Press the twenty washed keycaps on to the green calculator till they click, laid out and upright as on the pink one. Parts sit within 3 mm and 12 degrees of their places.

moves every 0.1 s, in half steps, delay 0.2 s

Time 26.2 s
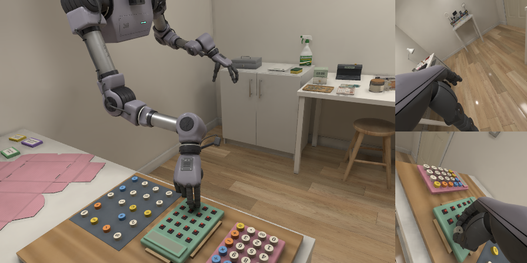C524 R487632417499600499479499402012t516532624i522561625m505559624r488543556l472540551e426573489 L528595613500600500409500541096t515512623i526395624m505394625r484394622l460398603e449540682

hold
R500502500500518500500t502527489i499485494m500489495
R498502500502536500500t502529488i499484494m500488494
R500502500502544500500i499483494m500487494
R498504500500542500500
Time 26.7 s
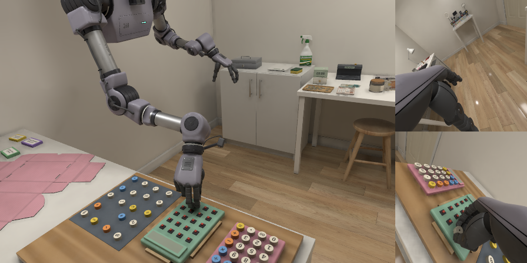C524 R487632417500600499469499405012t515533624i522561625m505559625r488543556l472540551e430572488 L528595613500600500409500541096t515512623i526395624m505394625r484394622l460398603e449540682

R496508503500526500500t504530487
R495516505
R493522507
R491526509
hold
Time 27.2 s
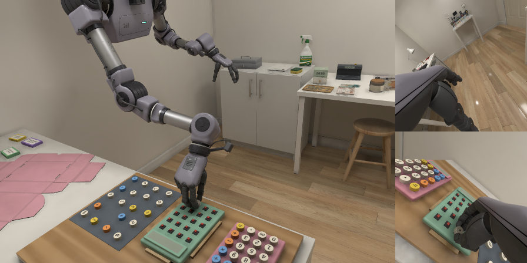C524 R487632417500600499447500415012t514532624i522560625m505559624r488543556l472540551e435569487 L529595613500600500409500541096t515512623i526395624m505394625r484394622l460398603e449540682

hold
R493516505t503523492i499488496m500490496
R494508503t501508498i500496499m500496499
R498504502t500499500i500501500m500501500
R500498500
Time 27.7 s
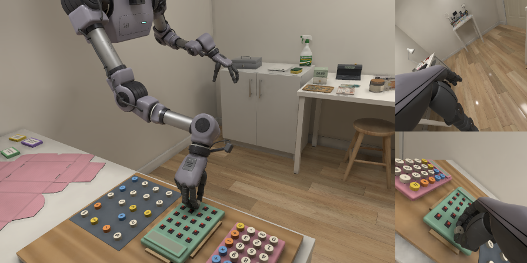C524 R487632417500600500447500415013t514531624i522560625m505559624r488543556l472540551e435569487 L529595613500600500409500541096t515512623i526395624m505394625r484394622l460398603e449540682

R500480500i500501500m500501500
R498462500500498500500t500500499
R488466498500484500500t500498500i500502500m500503500
R471484498500470500500t500494500i501506500m500507500r500499504l500499503
R453494498500464500500t501495501m500507501r500499505l501498505
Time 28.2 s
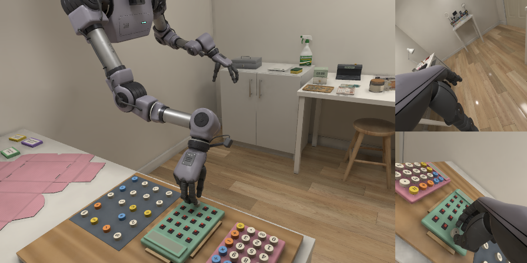C524 R486627417500600500451500413017t514530623i522562625m505561624r488543556l472540551e432571487 L529595613500600500409500541096t515512623i526395624m505394625r484394622l460398603e449540682

R449496499500464500500r500499505l501498506
R445500497500462500500r500499505l500499505
R443504498500462500500m500501500r500499505
R443506498500464500500r500499504l500500502
R445506495500464500500
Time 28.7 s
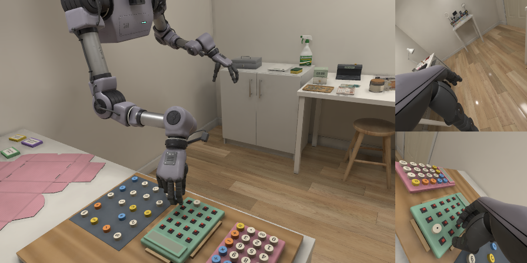C524 R472626416500600500484500401028t515525624i522568625m505568625r489541564l473538558e409576488 L528595613500600500409500541096t515512623i526395624m505394625r484394622l460398603e449540682

R445506495500464500500
R443504498500464500500
R443514500500462498500
R445526497500462498500
R453526498502464500500
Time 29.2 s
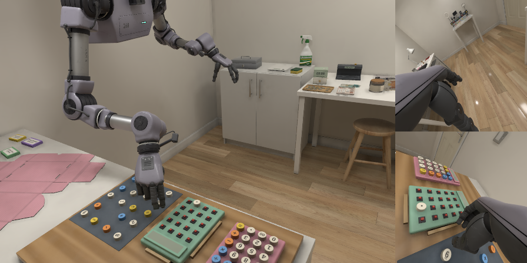C524 R457628416500600500518500402028t515525624i522568625m505568625r489540566l473538559e384573485 L528595613500600500409500541096t515512623i526395624m505394625r484394622l460398603e449539682

R466518499500466500500
R482520498500480500500
R492526501500492500500
R502520500
R502510500
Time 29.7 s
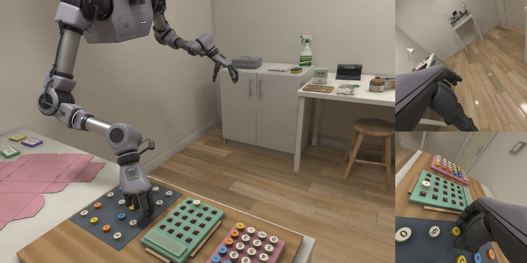C524 R449635415500600500541500409028t515525624i522568625m505568625r489540566l473538559e372568482 L528595613500600500409500541096t515512623i526395624m505394625r484394622l460398603e449540682

R500504500
hold
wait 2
R500502498t500504500i500496500m500497500
Rt500506500i500495500m500495500
R500502500i500495500
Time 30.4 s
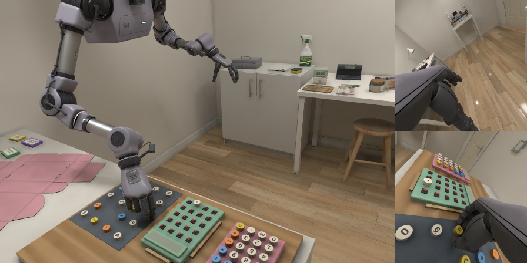C524 R450636415500600500540500409028t515525624i522568625m505568625r489540566l473538559e373569482 L528595613500600500409500541096t515512623i526395624m505394625r484394622l460398603e449540682

Rt500505500i499495500m500495500
Rt500504500m500495500
Rt500503499i500498499m500500499
R500500500t501507498i500497499m500499499r500500498l500500499
R500496500502502500500t501512496i500495498m500497498r500500497l500500497
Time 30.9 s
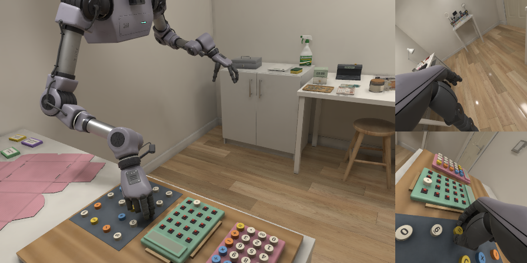C524 R450636415500600500540500409016t515530625i522562626m505561625r489540566l473538559e373569482 L528595613500600500409500541096t515512623i526395624m505394625r484394622l460398603e449540682

R500482500500512500500t501510497r500500497
R502470500500522500500t501510497i499493498m500495498r500500497l500500498
R519472503500528500500r500500497l500500498
R535476505500534500500r500500497l500500498
R556476510500536500500r500501497l500500498
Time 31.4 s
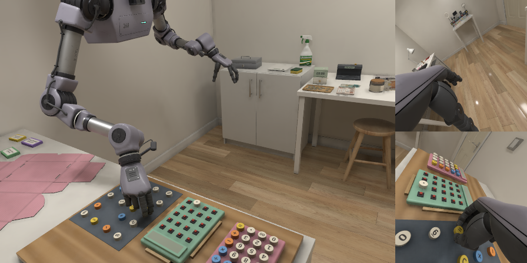C524 R450632415500600500530500405014t515533624i522562625m505561624r489540562l473538556e375570483 L528595613500600500409500541096t515512623i526395624m505394625r484394622l460398603e449540682

R564474513500534500500
R569482515500534500500m500496499r500501498l500501498
R569490515500534502500
R571494515500534502500t502510497r500501498l500501498
R568496513500534500500
